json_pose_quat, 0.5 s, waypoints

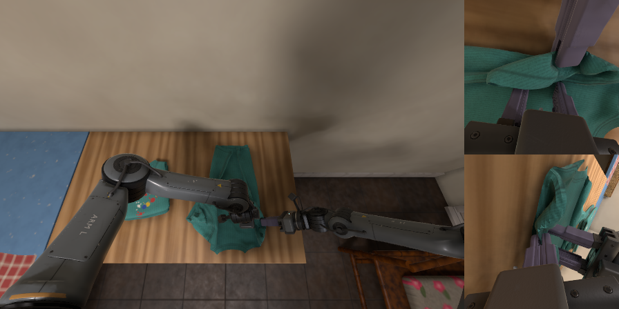R 269 -133 29, 0 84 -54, -39 50 77, 3. L 288 -76 20, 0 -22 -97, -100 0 0, 36. Base. Head 0 66. Camera 220 0 816, 41 0 -91, 0 -100 0
{"right": {"position": [0.269, -0.133, 0.029], "rotation": [0.096, -0.174, 0.861, 0.468], "gripper": 0.003}, "left": {"position": [0.288, -0.076, 0.020], "rotation": [0.081, 0.703, -0.703, 0.079], "gripper": 0.036}, "base": [0.000, 0.000, 0.000], "head": [0.000, 1.150]}

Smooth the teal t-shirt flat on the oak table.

{"right": {"rotation": [0.096, -0.175, 0.861, 0.469], "gripper": 0.002}, "left": {"gripper": 0.016}}
